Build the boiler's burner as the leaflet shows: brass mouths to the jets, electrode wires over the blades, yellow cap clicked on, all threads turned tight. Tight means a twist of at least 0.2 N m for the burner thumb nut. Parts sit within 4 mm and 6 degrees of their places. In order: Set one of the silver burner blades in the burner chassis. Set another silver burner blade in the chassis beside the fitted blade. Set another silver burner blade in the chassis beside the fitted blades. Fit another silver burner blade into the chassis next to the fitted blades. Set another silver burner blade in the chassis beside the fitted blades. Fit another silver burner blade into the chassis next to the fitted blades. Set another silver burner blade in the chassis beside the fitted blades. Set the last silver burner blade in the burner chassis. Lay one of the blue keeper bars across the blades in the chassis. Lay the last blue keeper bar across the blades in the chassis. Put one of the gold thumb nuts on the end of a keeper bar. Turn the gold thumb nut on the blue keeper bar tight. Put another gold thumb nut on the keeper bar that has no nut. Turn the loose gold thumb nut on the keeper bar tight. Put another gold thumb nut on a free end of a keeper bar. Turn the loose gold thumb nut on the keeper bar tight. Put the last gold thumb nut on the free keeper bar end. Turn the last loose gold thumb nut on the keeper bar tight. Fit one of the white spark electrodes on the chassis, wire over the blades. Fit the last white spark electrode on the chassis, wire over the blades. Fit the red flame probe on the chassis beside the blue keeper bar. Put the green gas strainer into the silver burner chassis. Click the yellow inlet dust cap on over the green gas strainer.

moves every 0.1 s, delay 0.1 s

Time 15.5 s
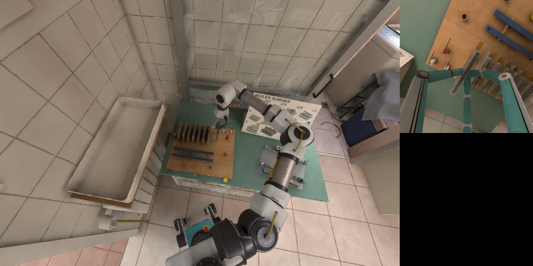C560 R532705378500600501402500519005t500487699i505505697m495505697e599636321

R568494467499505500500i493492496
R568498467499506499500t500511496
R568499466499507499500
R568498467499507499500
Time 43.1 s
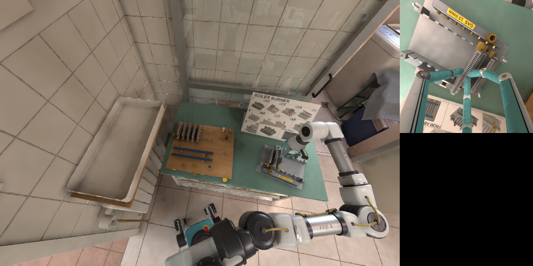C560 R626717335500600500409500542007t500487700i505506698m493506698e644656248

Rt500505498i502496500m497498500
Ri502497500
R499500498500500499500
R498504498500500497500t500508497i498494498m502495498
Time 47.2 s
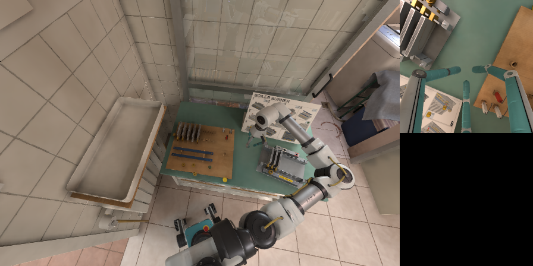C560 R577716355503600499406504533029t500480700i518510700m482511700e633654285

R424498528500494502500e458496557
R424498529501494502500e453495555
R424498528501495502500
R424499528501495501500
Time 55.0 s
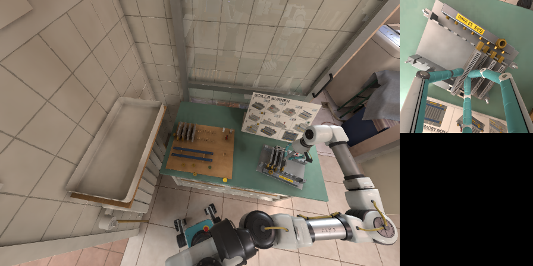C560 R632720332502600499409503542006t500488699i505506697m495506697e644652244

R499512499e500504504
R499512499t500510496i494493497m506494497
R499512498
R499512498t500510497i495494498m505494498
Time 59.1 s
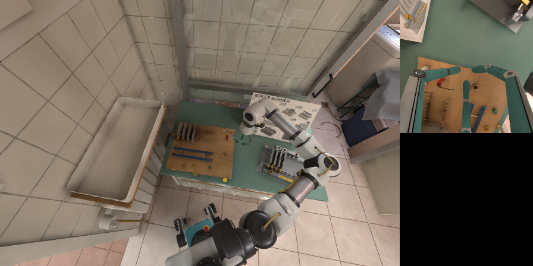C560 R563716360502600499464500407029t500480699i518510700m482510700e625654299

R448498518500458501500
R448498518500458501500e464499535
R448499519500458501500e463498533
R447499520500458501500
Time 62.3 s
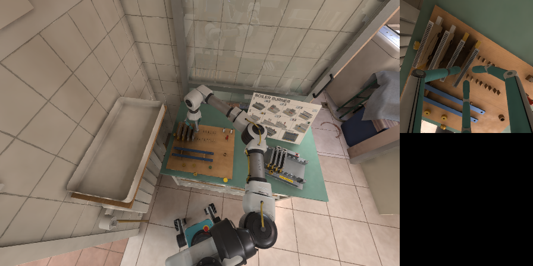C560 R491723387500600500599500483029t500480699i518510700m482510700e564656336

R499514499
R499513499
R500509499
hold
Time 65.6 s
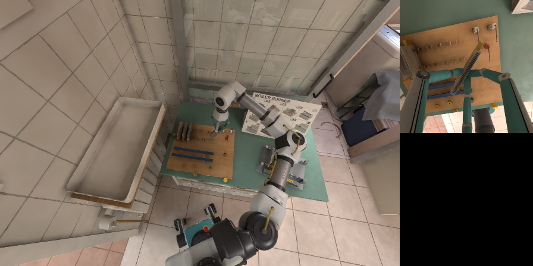C560 R530703372500600500559501419006t500487699i505506698m495506698e599650322

R550498478500539499500t500505498i499497499
R550498478500539500500
R550498479499540500500
R549498479499540500500t500508498i496495498m504495498
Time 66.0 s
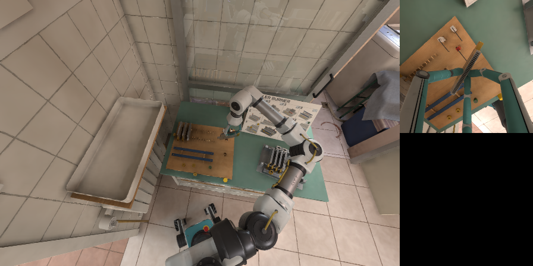C560 R548703365500600501517501401007t500486699i505506698m494506698e614651312

R549499479499540500500t500510497i493494497m506494497
R548499479500540499500i493493497m507493497
R549498479500540499500i494494497m506494497
R549498479500540499500t500508497i495494498m505495498
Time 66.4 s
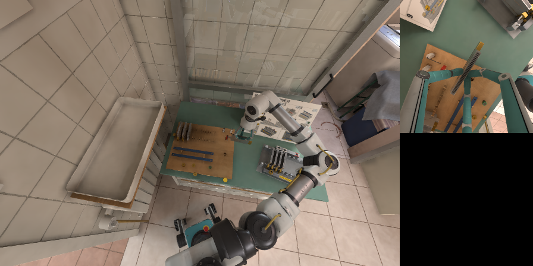C560 R565703358500600500469500405006t500487699i505505698m495505697e625652299

R549498479500540500500i496495498m504495498
R549498479500539500500t500507498
R549498479500539500500i497495498m503495498
R549498479499539500500i496495498m504495498
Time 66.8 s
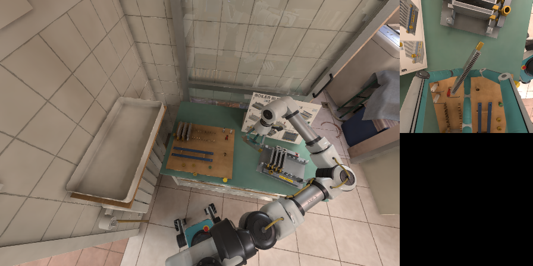C560 R582703351500600500429500430006t500487699i505506698m495505698e634653285

R550498478500539500500e517503458
R551498478500538499500i497496499m503496499e515506458
R553498477500537499500
R554499477500536499500t500507498
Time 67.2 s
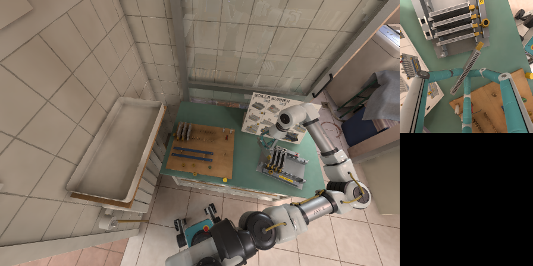C560 R599703345500600500405500469006t500487699i505506698m495506698e640654270

R555499477499535500500t500506499i498496499m502496499
R555499476500534500500t500505499i499496499m501497499e507494459
R557500475500532500500i500497499m500498499e506488456
R558504475500530499500t500504499i501498500m499498500e504481456
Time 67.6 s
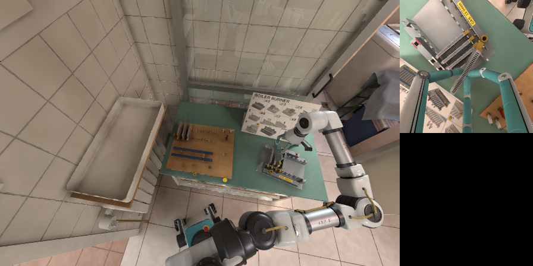C560 R621703336500600500401500516007t500486700i505506698m494506698e643653252

R553515477500526499500t500503499i502499500m498499500e501479463
R544528481500521499500m498499501e500486470
R527534488t500502499i502499500e500496480
R513532494501506500500m498499500
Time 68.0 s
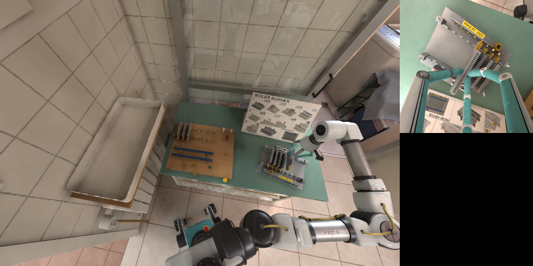C560 R636709330500600500408500540009t500486700i507506698m493506699e644648242

R503521497i501498500m499498500
R499510499t500504499i498497499m502497499
Rt500507498i495495498m505496498
R499499498i494495498m506496498
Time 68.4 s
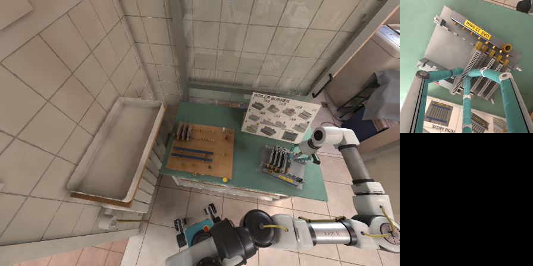C560 R638717329500600500410500543009t500486700i507506698m493506699e643649239

Rt500507498i495496498m505496498
R499499499t500506498i498497499m502497499
R499502500498500500500t500504499i500498500m500498500
R499507501497500500500m499498500
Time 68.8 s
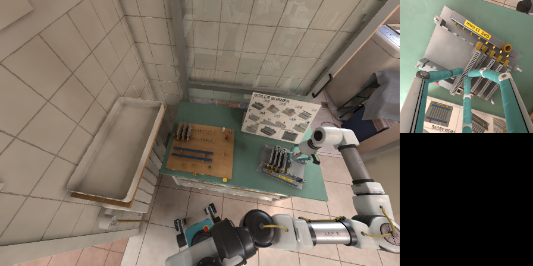C560 R638718330500600500410500543007t500486700i506506698m494506698e643649240

R499510501496499500500t500503499i501498500m498498500
R499511500497499500500m498499500
R499511499t500503499i502499500
R499511498
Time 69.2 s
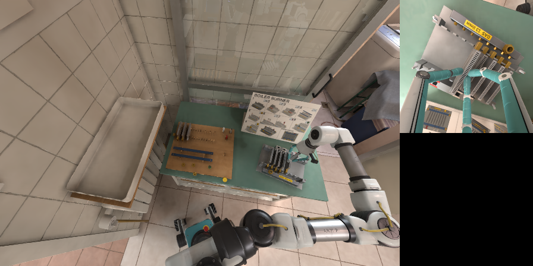C560 R638721330500600496409501542009t500486700i507506699m493506699e643648242

R499511499i501498500m500498500
R499511499t500504499i498497499m502497499
R499511499t500505499i497496499m503497499
R499511498i497497499
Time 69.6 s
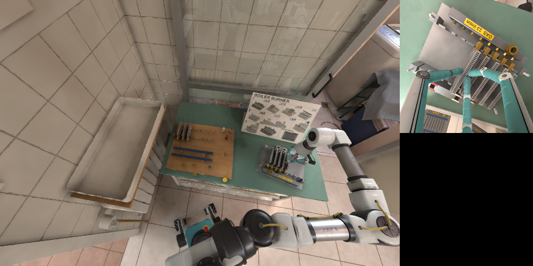C560 R638726330500600496409502542009t500486700i507506699m493506699e643648243

R499507498i499498499m501498499
Rt500503499i500498500m500499500
Ri501499500m499499500
Rt500502499
Rm499499500
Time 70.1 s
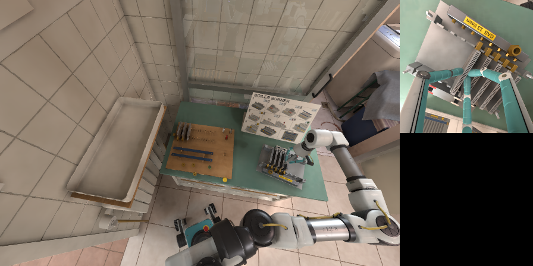C560 R638729330500600496409502542009t500486700i507506699m493506699e644648243

Rt500501499
Rt500501500i500499500m500499500
Rt500500501i501500500m499500500
Rt500499500i501501500m499501500
Rt500498500i502501500m498501500
Rt500497499i503502500m497502500
Rt500495500i507503500m494503500
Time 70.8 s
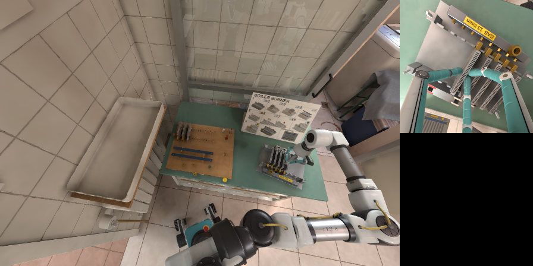C560 R638729330500600496409502542013t500484700i508507699m492507699e644648243

Ri508503501m492503501
hold
Rm495502501
R499497500i502501500m496502501
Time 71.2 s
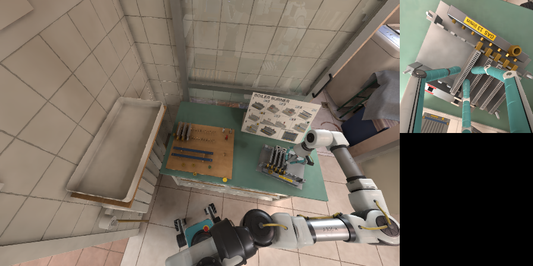C560 R638729330500600496409502542025t500480700i516510699m485509699e643648243

R498487500i502501500m496502501e500503503
R495476501500499500500e500502504
R481467506500493500500i501500500e500502510
R465465512500486501500m501500500e499500520
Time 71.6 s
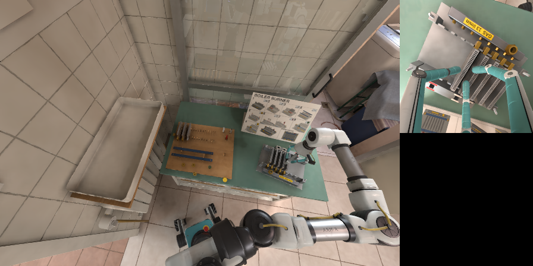C560 R637724330500600496409502541029t500480700i518511700m481511700e643649243

R448474518500478501500e498502531
R439485522500472501500e497504537
R435493523501468501500e495506542
R435497523501466502500e494507542
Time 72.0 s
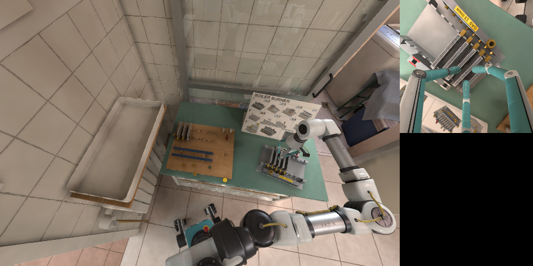C560 R620716336500600496401501516029t500480700i518510700m482510700e643649251

R436498522501464502500
R438498522500462502500
R439498522500461501500
R440499521501460501500
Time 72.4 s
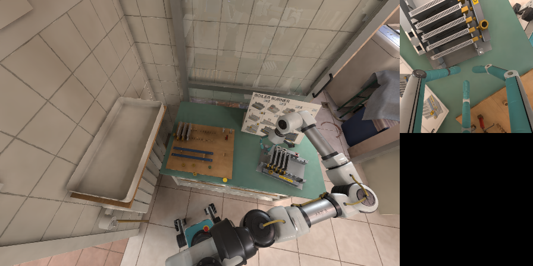C560 R599716344500600496404499473029t500480700i518510700m482510700e641651266

R441499521501460502500
R442499520501459502500
R442499520501458502500
R442499520501458501500
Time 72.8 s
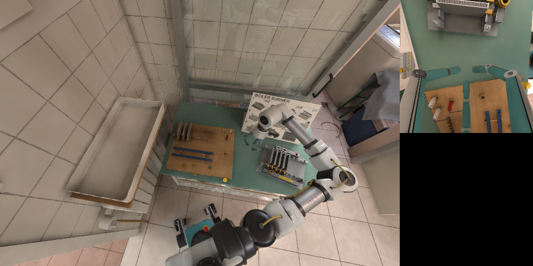C560 R579716352500600497428498431029t500480700i518510700m482510700e635654283

R442498520501458501500
R443498520501457501500e469504544
R443498521501457501500
R443498520501457501500
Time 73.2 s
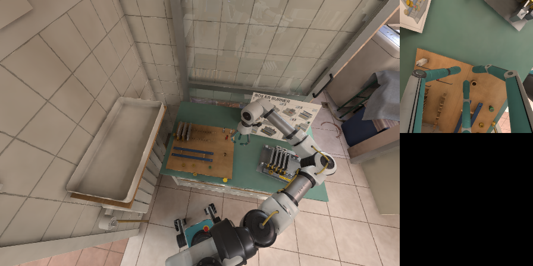C560 R559716359500600497471498404029t500480700i518510700m482510700e625656299

R443499520501458501500
R443499520501458501500
R443499520501458501500
R442498520501458501500
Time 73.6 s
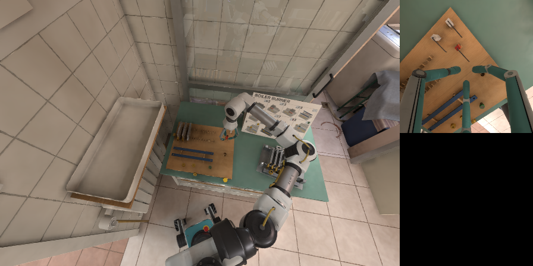C560 R540716367500600498522498402029t500480700i518510700m482510700e611657314

R440498520501459501500
R440498521501460501500
R439499522501461501500e446497528
R438499522501462501500
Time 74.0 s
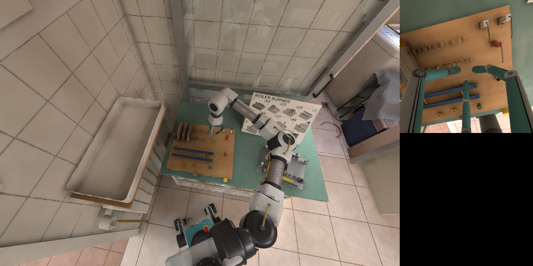C560 R520716374500600498565498424029t500480700i518510700m482510700e595658325

R437498522502464501500
R436499522502466501500
R437501523502469500500
R440506521501472500500
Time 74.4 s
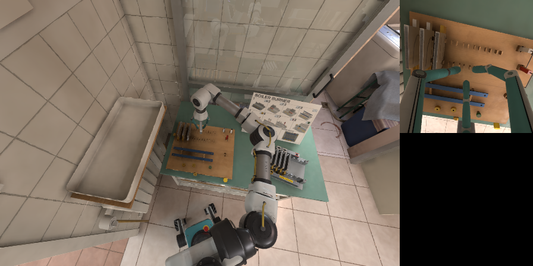C560 R498716383500600499591500458029t500480700i518510700m482510700e574657334

R453512516501478500500
R468516510501485501500
R485512505501492501500
R494506501
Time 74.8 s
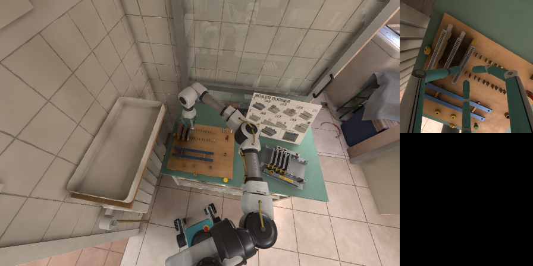C560 R483720389500600499598500482029t500480700i518510700m482510700e556657337

R499501500501499500500
hold
hold
R499503498
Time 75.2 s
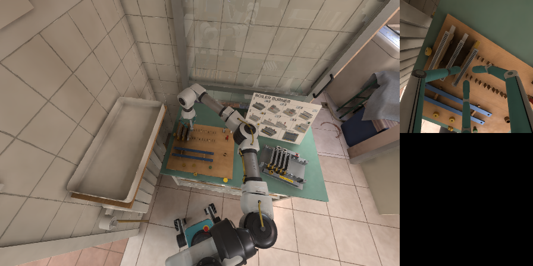C560 R483721389500600500599500484029t500480700i518510700m482510700e555658337

R499508498
R499513498
R499514498
R499514499
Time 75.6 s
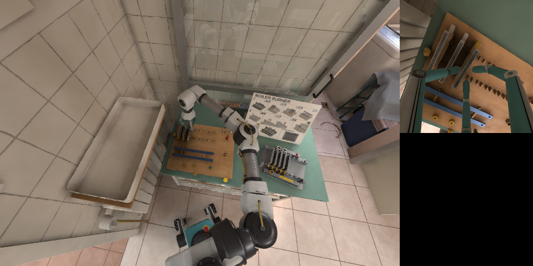C560 R482725389500600500599500484029t500480700i518510700m482510700e555659337

R500513499
R500509499
hold
hold
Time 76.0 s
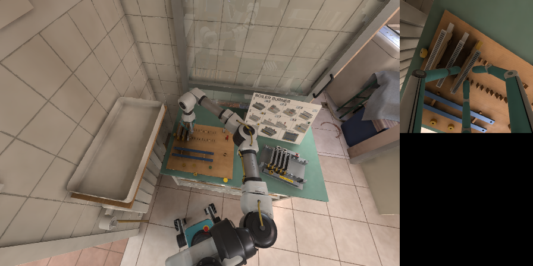C560 R482729389500600500599500484029t500480700i518510700m482510700e555661337

hold
Rt500504500i498499500m503498500
Rt500506500i496497500m505497500
Rt500506500i496497500m505497500
Rt500505500i496498500m505497500
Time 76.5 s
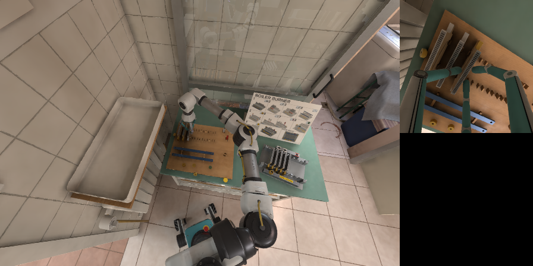C560 R482729389500600500599500484021t500484700i515509700m485508700e555661337

Rt500502500i499500500m501499500
Rt500509496i490494496m511494495
Rt500516493i481489492m519489491
R500497498t500516493i482489492m518488491
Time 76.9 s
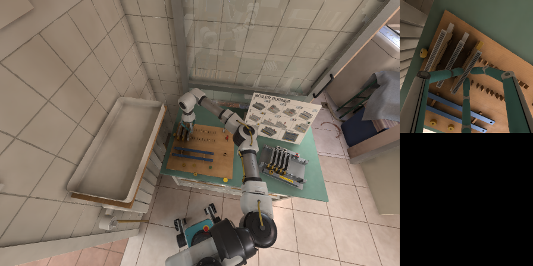C560 R482729389500600500599500484014t500487700i512507699m489507699e555661337

R500494498t500517494i489489495m511488495
R500490498t500515495i492489496m509488496
R500488499m508487496
R500485499i493488495m507487495
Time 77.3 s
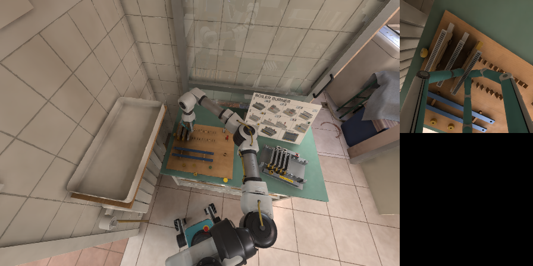C560 R482728389500600500599500484006t500489698i505506697m495506697e555661337

R500482499t500514495i495490496m505488496
R499476498t500513496i497491497m503489497
R500469498t500512496i499492498m501490498
R503456497500502500500
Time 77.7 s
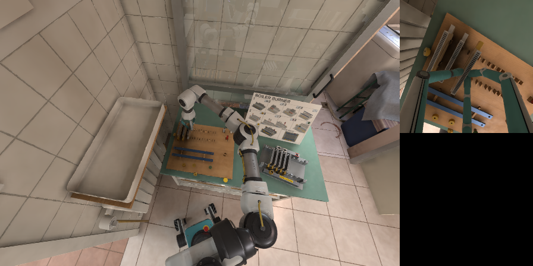C560 R482723389500600500599500484006t500488699i506505697m495505697e555658337

R511447494500505500500t500512496i500493499m499491498
R528451488500511500500i501493499m499491499
R545464481500518500500t500511497i495495498m506495497
R556481477500524500500i494495497m507495497
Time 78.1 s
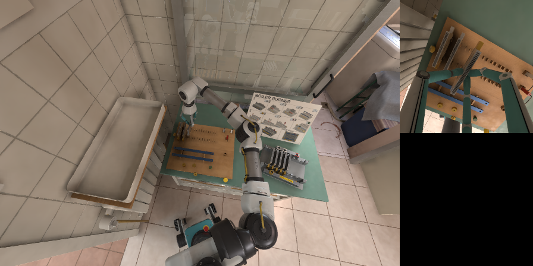C560 R486707388500600500598500478006t500487699i506505697m494505697e558651337

R560491475500528500500t500511496
R560496475500530500500t500510497i495495498m505493498
R559498475499531500500t500508497i497495498m503494498
R557499476499533500500
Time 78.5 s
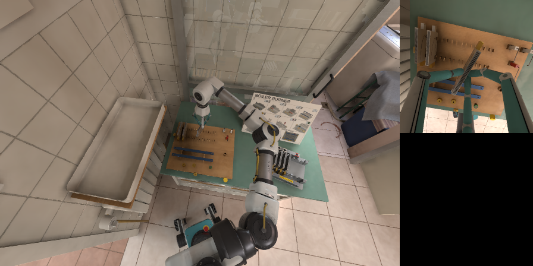C560 R506703380499600501586501450006t500488699i506506697m495506697e579651332

R555498477499534499500t500507498i499495499m502494499
R554498477499535499500i498495499
R553498477499536499500t500508497i497495498m503494498
R553499477500536500500
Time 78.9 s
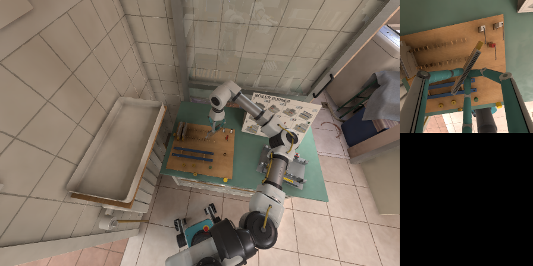C560 R525703372500600501560501420007t500487699i506506697m495506698e597653324

R553498478500537500500t500507498i499496499m501495499
R552498479500537500500t500508498i498496499m502495499
R552498479499538500500t500510497i496495498m504493497
R551499479499538500500
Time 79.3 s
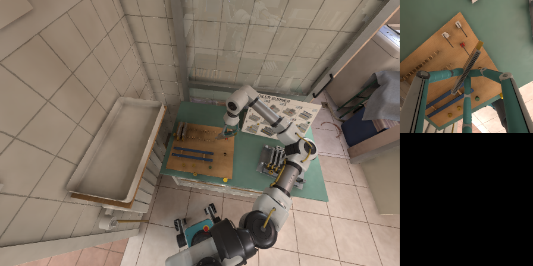C560 R544703365500600501520501402007t500487699i506506697m495506698e612654313

R551498478499538500500t500508497i497495498m503494498
R551498478500538499500i498496499m502495499
R550498479500538499500
R550498479500538499500t500509497i497495498m503494498
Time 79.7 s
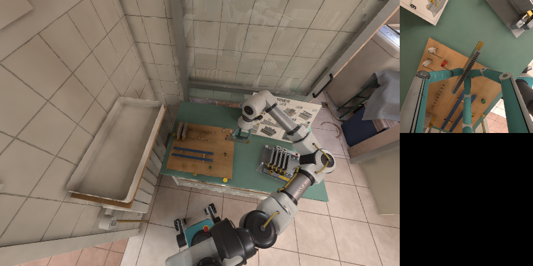C560 R561703358499600501474500403007t500487699i506506697m495506697e625654300

R551498479499538500500
R551498478499537500500
R552498479500537500500m504493498
R552498479500537500500i496494498
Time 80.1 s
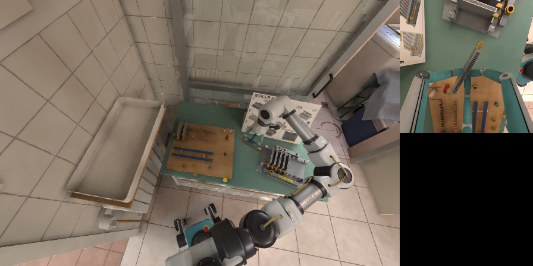C560 R581703351500600500430500428006t500487699i506506697m495506697e636653281

R552498478500537500500e517499456
R553498477500536499500e515501455
R553498477500535499500e512502458
R555499477500535499500
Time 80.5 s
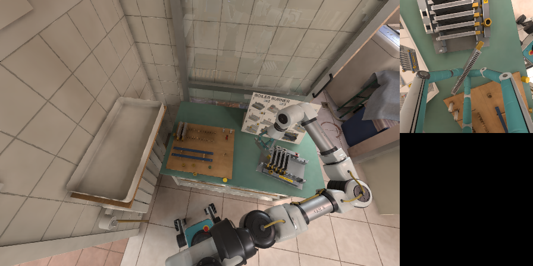C560 R597703345500600500408500460006t500487699i506506697m495506698e640652269

R556499477500534500500
R557498477500533500500i497495498m503493498
R558498476500531500500e504490461
R559500475500529499500
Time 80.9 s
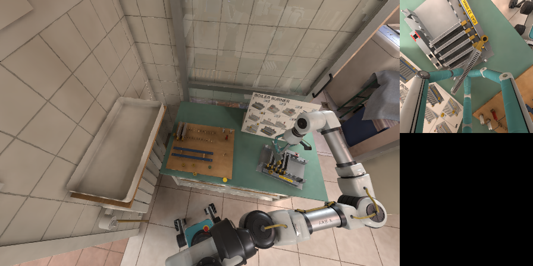C560 R617703337500600500400500500006t500487699i506506697m495506698e643652254

R559504475500527499500
R553516478500524499500
R544528481500519500500
R528535488500512500500e500504485
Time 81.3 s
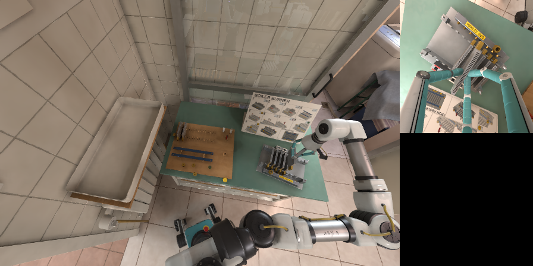C560 R637705329500600500406500533006t500487699i506506697m495506698e644648241

R513533493e500505492
R503521497e500505498
hold
R499501499
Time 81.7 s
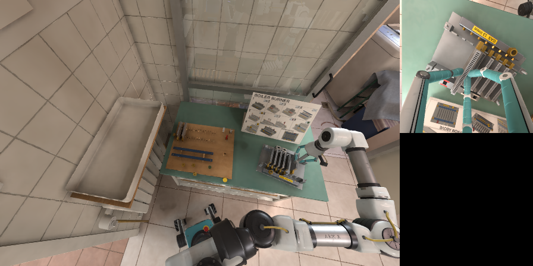C560 R644716326500600500410500543006t500487699i506506697m495506698e643649237

hold
hold
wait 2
R498498500
hold
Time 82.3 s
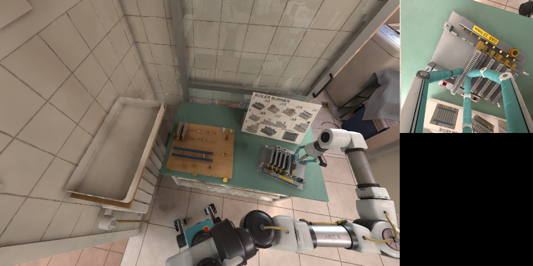C560 R644717326500600500410500543006t500487699i506506697m495506698e643649236

hold
hold
hold
R500502499499500499500i498494498
R500507499499500497500
